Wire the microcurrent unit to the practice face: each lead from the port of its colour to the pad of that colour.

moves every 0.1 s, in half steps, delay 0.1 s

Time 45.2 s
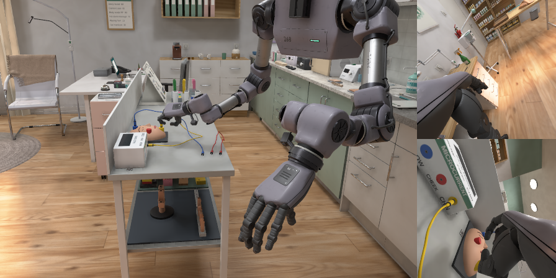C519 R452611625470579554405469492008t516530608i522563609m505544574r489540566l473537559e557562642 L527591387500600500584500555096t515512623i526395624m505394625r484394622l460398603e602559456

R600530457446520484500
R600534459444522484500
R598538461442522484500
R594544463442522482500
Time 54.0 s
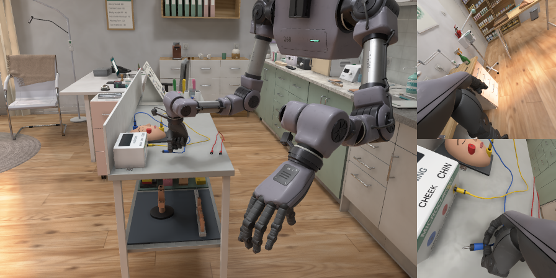C519 R457627572483589458526545585000t514539608i521552610m505545562r488543555l472540551e536572597 L527591387500600500584500555096t515512623i526395624m505394625r484394622l460398603e602559456

R486510496t503508497i500492495
Rt502505498i499495497l500500499
Rt502504498m500500501r500500501
Rl500500501
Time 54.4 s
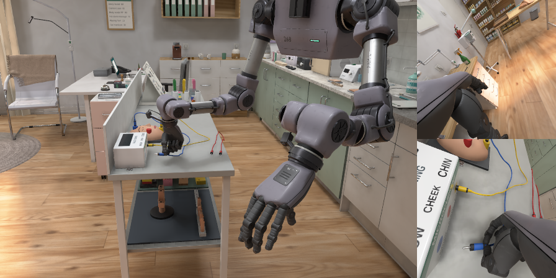C519 R453629571482589458534546582000t514539608i521552610m505545562r488543555l472540551e531571596 L527591387500600500584500555096t515512623i526395624m505394625r484394622l460398603e602559456

R498500500
R484504502m500500501
R468508504
R458508502
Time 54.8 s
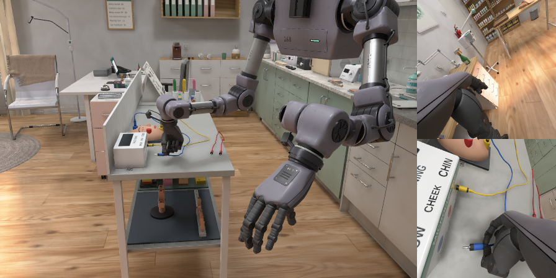C519 R453629571482589458534546582000t514538608i521552610m505545563r488543556l472540552e530571595 L527591387500600500584500555096t515512623i526395624m505394625r484394622l460398603e602559456

R460504500
R472502500
R484500500
R492500498
